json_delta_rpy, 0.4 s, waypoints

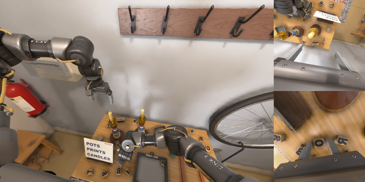R 311 146 29, 8 17 -98, 91 -42 0, 52. L 472 292 426, 0 0 -100, 0 100 0, 110. Base. Camera 144 21 822, 74 15 -65, 19 -98 0

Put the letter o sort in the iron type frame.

{"right": {"position": {"x": -0.7, "y": 0.4, "z": -1.9}, "rotation": {"roll": 0.1, "pitch": 0.0, "yaw": 0.0}, "grip": 0.11}, "left": {"position": {"x": 0.2, "y": 0.2, "z": -0.3}}, "base": {"forward": -0.1, "left": 0.0, "turn_left": 0.0}}
